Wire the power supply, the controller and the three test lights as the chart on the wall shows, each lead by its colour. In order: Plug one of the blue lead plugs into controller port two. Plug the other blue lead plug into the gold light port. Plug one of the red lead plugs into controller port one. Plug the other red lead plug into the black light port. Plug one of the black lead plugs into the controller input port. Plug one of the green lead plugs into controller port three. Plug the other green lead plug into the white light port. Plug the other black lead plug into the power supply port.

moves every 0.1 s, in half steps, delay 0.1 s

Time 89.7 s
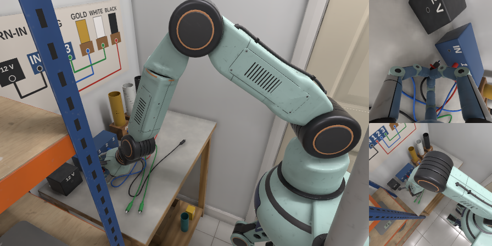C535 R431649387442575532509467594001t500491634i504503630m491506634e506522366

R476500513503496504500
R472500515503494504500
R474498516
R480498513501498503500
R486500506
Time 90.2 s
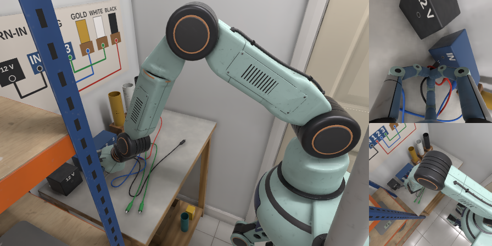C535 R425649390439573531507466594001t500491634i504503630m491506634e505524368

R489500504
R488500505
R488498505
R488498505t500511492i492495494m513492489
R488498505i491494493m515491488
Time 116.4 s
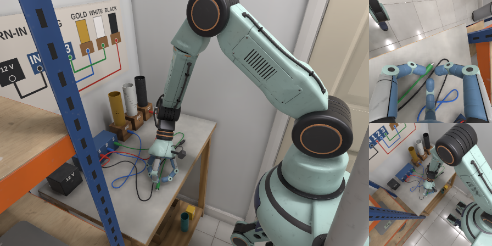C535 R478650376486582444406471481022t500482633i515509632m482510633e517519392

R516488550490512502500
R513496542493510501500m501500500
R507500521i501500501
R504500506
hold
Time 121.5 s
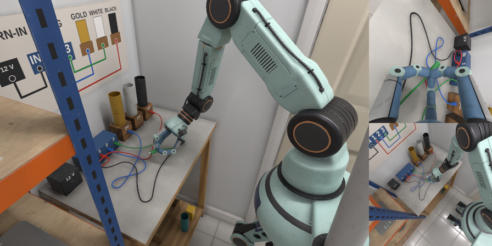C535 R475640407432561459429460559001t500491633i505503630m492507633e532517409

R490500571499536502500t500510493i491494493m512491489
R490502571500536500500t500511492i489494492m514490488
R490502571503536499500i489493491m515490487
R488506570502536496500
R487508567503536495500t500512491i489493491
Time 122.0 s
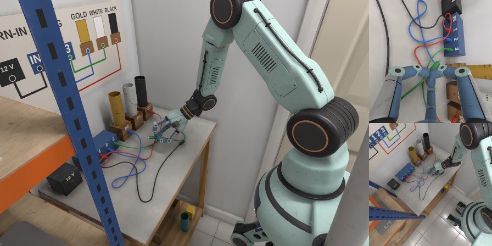C535 R472640426423561481450461577001t500491633i505503630m492506633e534518412

R488510565501536494500
R488510561501536494500
R486512556502536492500
R486512551501534489500
R483512548499534488500
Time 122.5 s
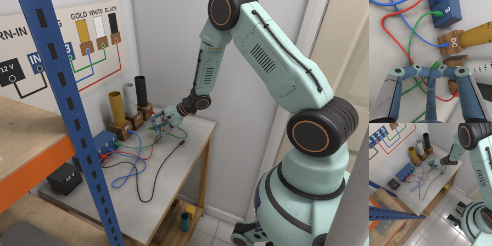C535 R468644445427567510478463590001t500491633i505503630m492506633e531520411

R484512541499534488500
R485512535497534488500
R486510529497532488500
R486506520496528489500
R488504512495526491500
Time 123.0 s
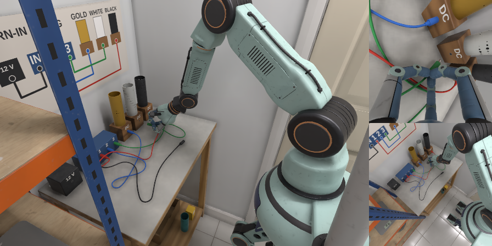C535 R465647454439574526500467594001t500491633i505503630m492506633e528520408

R490504506497518492500t500510493i490494493m513491489
R494502504498512495500t500509494i492495495m511492491
R497500501499508497500
R500500500
Ri492495494
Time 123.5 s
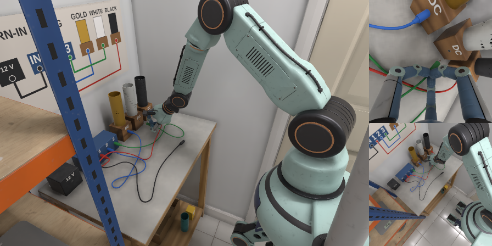C535 R464648456446578532511469594001t500491634i505503631m492506634e525520405

hold
hold
R488500507502498501500
R477498515504496502500
R473498518503496504500
R474498516503496504500
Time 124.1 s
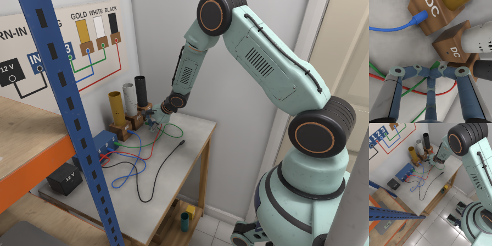C535 R460647458445577532510467594001t500491634i505503631m492506634e524522406

R481500511
R486500506
R488498505
R488498505
R486500506
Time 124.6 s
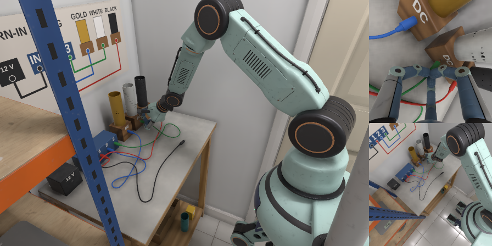C535 R456647460444576532509467594001t500491634i505503631m492506634e523524407

R483500507t500510492i491494493m513491489
R480500508t500511492i490494492m514490488
R480498508t500513491i489493491m515490486
R480498508
R489500504
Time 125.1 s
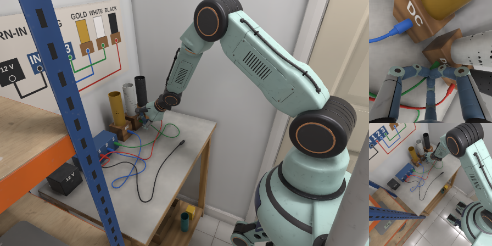C535 R454647461444576532509467594001t500491633i505503630m492506634e522525407

R495500502
R500502500
R503502499
R504500497
Rt500510493i492495494m512492490
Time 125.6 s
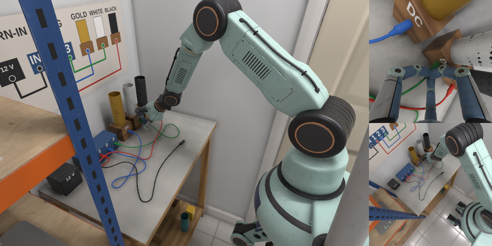C535 R454647461444576532509467594000t500491634i505503631m492506634e522525407

R503500499t500511492i491494493m513491489
Rt500512491i489494491m514490487
Rt500511492i490494492m513491488
Rt500512491i489493491m514490487
R503500499m515490487
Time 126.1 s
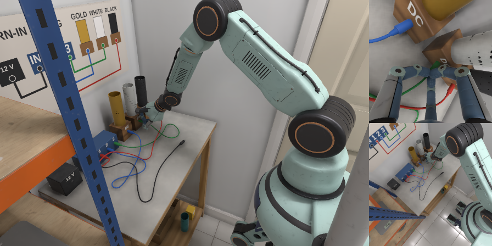C535 R454647461444576532509467594000t500491634i505503631m492506634e522525407

R505500498t500508493i493496494m510492490
R508498497t500500497i502501499m502497496
Rt500494499i508504501m495501498
Rt500493500m494501499
Rt500494500
Rt500498500i503502501
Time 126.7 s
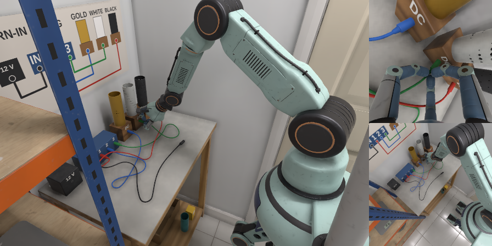C535 R455647461444576532509467594011t500486633i511506632m488507632e523524407

Rt500497500i504502501m496502500
R502496496501504503500m497502500
R505490494502512505500
R512484490505520509500i501501500
R516482486506526510500
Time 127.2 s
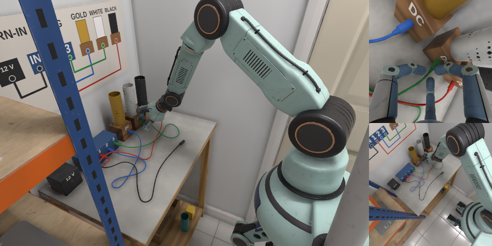C535 R456646460444575535514466593020t500482633i516509633m484509633e523523406

R523482480508530511500
R528482474509534509500
R533486469509536509500
R535488466510536507500
R538492463509536504500
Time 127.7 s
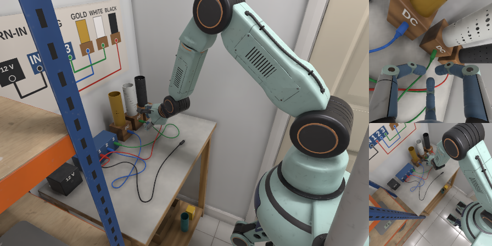C535 R462641454450566556542463583021t500482633i516509633m484509633e521518397

R540494459507538504500
R539496457507538504500
R540500455505538503500
R541504453502540501500
R540506455498540499500
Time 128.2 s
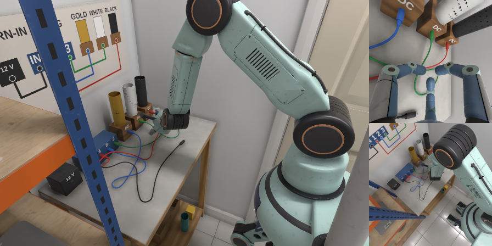C535 R474639444470560574569460561021t500482633i516509633m484509633e516517386

R536508458496538498500
R535510459496538500500
R533512460491538500500
R528512465489536499500
R524512469488536501500
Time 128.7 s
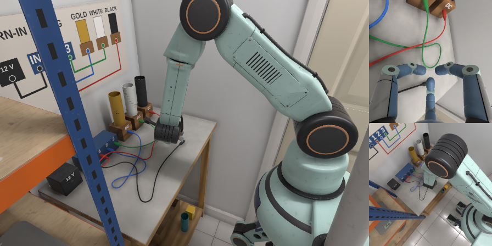C535 R486641432498563577585461534021t500482633i516509633m484509633e513517378

R522514473486536502500
R518516477486536502500
R513516482485534504500
R508514488485530504500
R505510494488526503500
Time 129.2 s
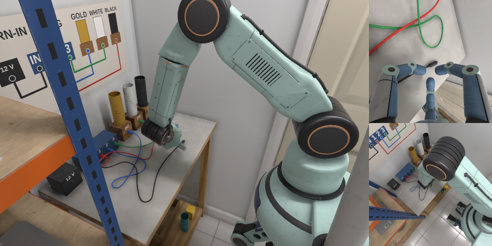C535 R492645425521572566593465509021t500482633i516509633m484509633e511518376

R503508499492518503500
R502506501495512502500
R500504500496506503500
R500502500499504502500
R500500500500502500500
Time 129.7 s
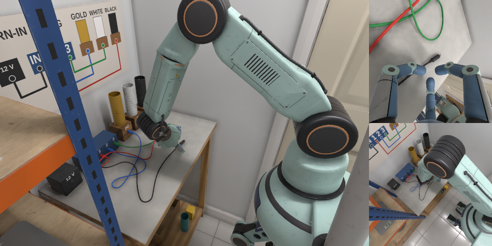C535 R493647423528578556595468497021t500482633i516509633m484509633e511519378

hold
hold
R510504520500502500500
R517510537499506502500
R518518536499506502500
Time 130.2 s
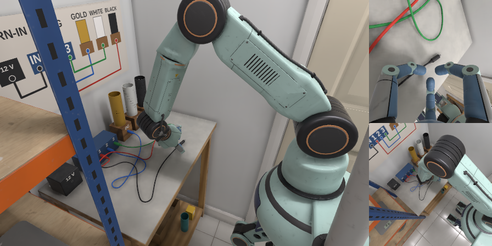C535 R494648425529577556595468495021t500482633i516509633m484509633e511519380

R514522527500504500500
R507524517
R503524508502502501500
R501522503
R502518501
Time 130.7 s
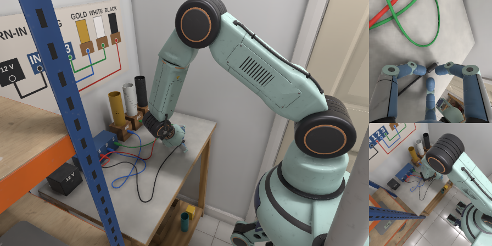C535 R497654432531578555595469491021t500482633i516509633m484509633e509525385

R502512501
Rt500505501i495497500m503497501
hold
Rt500505500m503496500
Rt500504500i495497500m503495500
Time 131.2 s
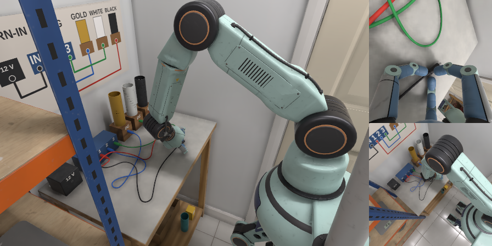C535 R497655432530578555595470491013t500486633i513507633m488510633e509525385

Rt500504500i495497500m503495500
Rt500504500i500500499m503496500
R502508501t500500499i498499499m500498499
Rt500504497i493496496m504495497
R502502501t500504497m505495496
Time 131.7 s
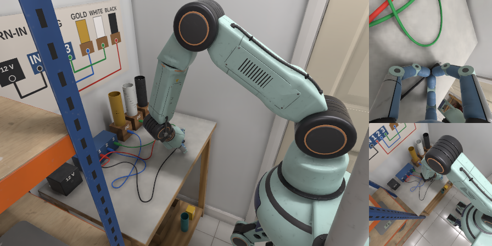C535 R497655432531578555595469491007t500490633i511506633m491507633e509525385

R502494501t500505497i492496496m505495496
R502484501i493496496m506494495
R502472501t500506496i494496496m507494494
R500470500t500506496i495497497m508494494
R500476500t500507495i494497496m509494493
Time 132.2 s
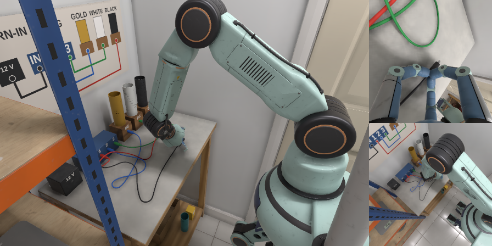C535 R497652432531578555595469491002t500490633i505503630m492506633e511522385

R500484500t500508495m509493493
Ri493496496m510493492
hold
hold
R499496497503494499500
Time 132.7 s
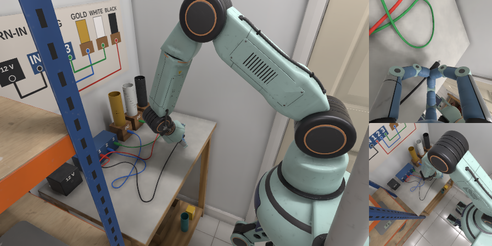C535 R497648432531578555595469491001t500491633i505503630m492507633e513519384

R497492496506486496500
R492488489509478495500
R485484481511472496500
R476484473513468495500
R467484464513468495500
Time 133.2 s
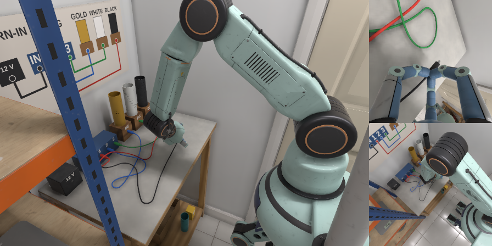C535 R494645429522572565594466506001t500491633i505503630m492507633e512518378

R458484453512468497500
R454484449512466499500
R446486442512466499500
R439488434509466500500
R433492432507466499500
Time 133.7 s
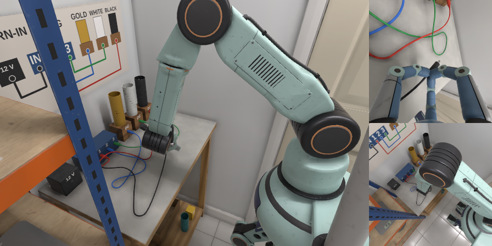C535 R481641415500564577587462531001t500491633i505503630m492506633e510517365

R431494431506466501500t500509493i492495494m511492490
R430496430505466503500
R430498430504468502500t500509494i493496495m511492491
R428502429500468500500
R427506431498468499500t500510493i492495494m512491490
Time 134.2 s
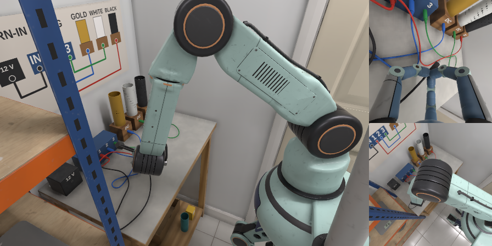C535 R463639398478560577575460553001t500491633i505503630m492506633e508519356

R427508431498466499500t500511492i490494492m513491488
R428508434496464500500t500512491i489493491m515490487
R430512437495464497500
R431514440495464497500
R436514449493466496500
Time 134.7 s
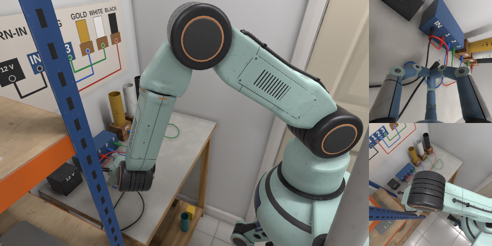C535 R442642379456562565554460575001t500491633i505503630m492507634e505523349

R440514455492466494500
R448514466491464491500
R455512474491464491500
R467510486492470494500
R477508493494476495500
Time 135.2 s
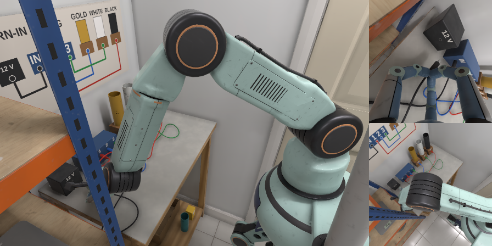C535 R425646366442570542521464591001t500491633i505503630m492507634e503525351

R486504497496482494500
R492502503497486496500t500509494i493495495m511492491
hold
R497500501498496499500
hold
